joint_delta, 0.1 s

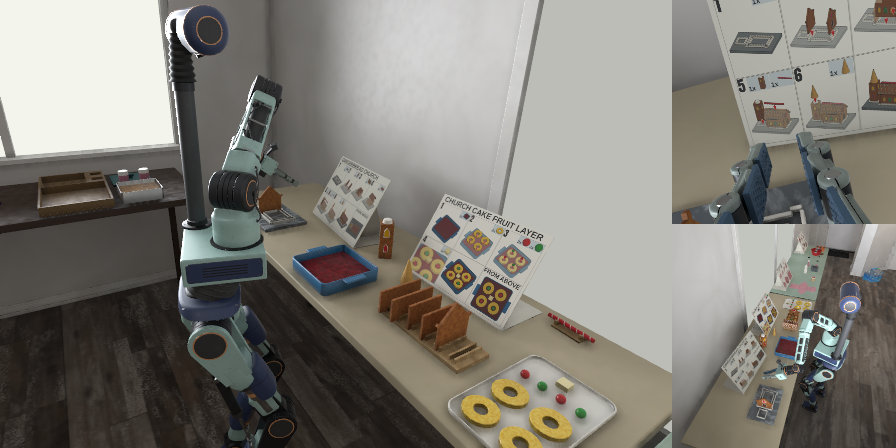R joints -60 46 34 99 -94 67 -51, 296 577 202, 77 23 -59, 28 -96 0, 27. Torso joints 385. Base. Camera -17 -1134 731, 27 88 -38, 96 -27 3

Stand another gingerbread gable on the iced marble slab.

R557452491578484450514500
